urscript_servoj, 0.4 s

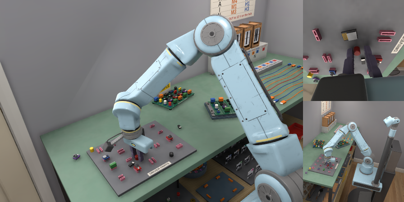R joints 10 35 45 113 -49 55 117, 480 183 26, 0 0 -100, -97 -24 0, 22. Torso joints 437. Base. Camera -110 469 577, 75 -47 -47, -57 -82 -8
servoj([0.1672, 0.6068, 0.7928, 1.9657, -0.8482, 0.9566, 2.0408])
rq_move(178)
set_torso([0.437])
set_base([0.000, 0.000, 0.0000])

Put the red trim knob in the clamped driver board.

servoj([0.1662, 0.6062, 0.7912, 1.9708, -0.8481, 0.9508, 2.0456])
rq_move(255)
